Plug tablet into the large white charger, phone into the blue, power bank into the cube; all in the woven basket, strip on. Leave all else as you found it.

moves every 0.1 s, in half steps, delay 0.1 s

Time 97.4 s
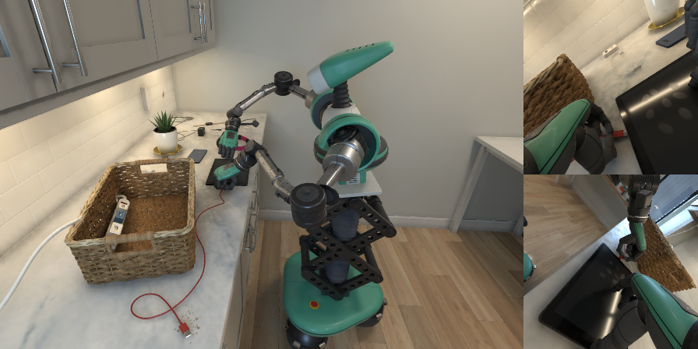C528 R464643547485599496497496400066t515488622i515595626m506544574r490540566l479539560e525571629 L461646492487599507599513504000t514462606i519449608m506456566r490458558l478459553e530610413

Ri500498500
Ri500499500
Lt505485491i503514490m500499499r500500499
Ri500499500 Lt505484490i503515489l500500499
hold
Ri501500500 Lt506483489i504516488m500500499r500499499
hold
Ri500499500
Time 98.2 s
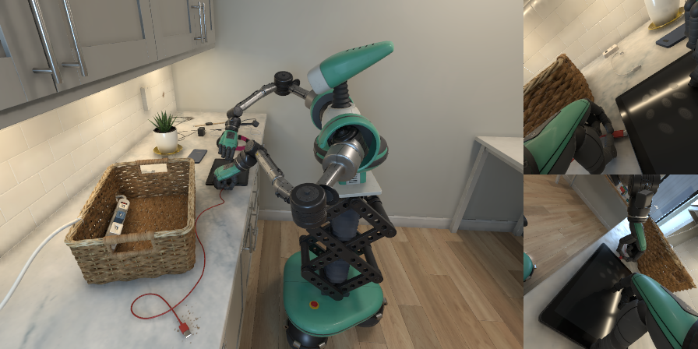C528 R464643547485599496497496400066t515488622i515596626m506544574r490540566l479539560e525571629 L461646492487599507599513504000t514462606i519449608m506455564r490457557l478459552e530610413

Ri500499500
Rt503505501
hold
Ri500498501
Lm500500499r500500499l501499499
hold
Ri501498500
Ri501499500
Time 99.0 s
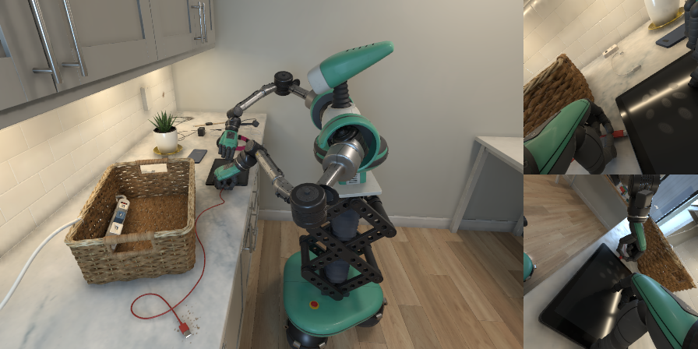C528 R464643547485599496497496400066t515488622i515595626m506544574r490540566l479539560e525571629 L461646492487599507599513504000t514462606i519449608m506455563r490457556l478458551e530610413

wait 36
Ri500498501
hold
Ri500498500
R501522502i501499500 L499500503
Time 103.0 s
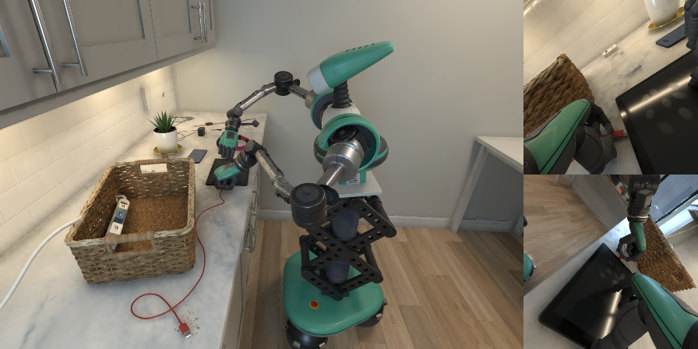C528 R464643547485599496497496400066t515488622i515595627m506544574r490540566l479539560e525571629 L461646492487599507599513504000t514462606i519449608m506455563r490457556l478458551e530610413

R500522504i501501500 L499500498
R500522504i501500500 L499502494
L499502487
Ri500500499 L497500488t505487492i503512491m500499499r500499499
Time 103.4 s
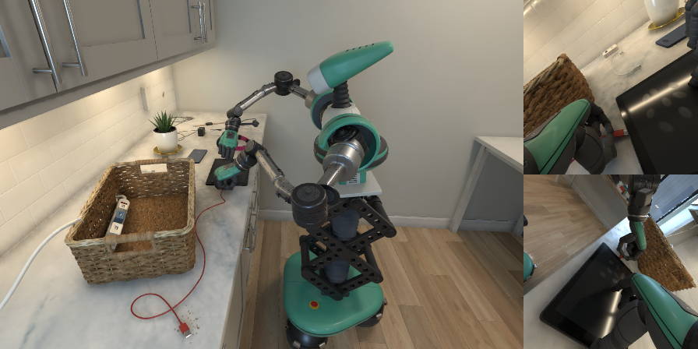C528 R464643547485599497497496400065t515490623i516597626m506544574r490540566l479539560e525571629 L462646491487599507599512504000t514462606i519450608m506455563r490457556l478458551e531609412

L498498490t504491496i502508495l500500499
L497498493
L497500493t504493497i502507496l500501500
Ri500498501 Lm500501501r500501501l500501501
